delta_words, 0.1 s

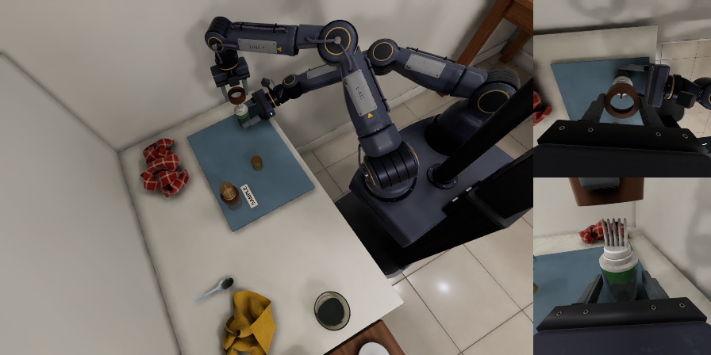R -171 823 663, -89 29 -35, -36 0 93, 70. L -170 694 662, 0 100 -1, 95 0 33, 59. Base. Camera 1667, -8 90 44, 100 9 0

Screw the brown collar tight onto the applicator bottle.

R right 1 near 1 tipaway 0 close 30 L right 0 close 9 B500500500
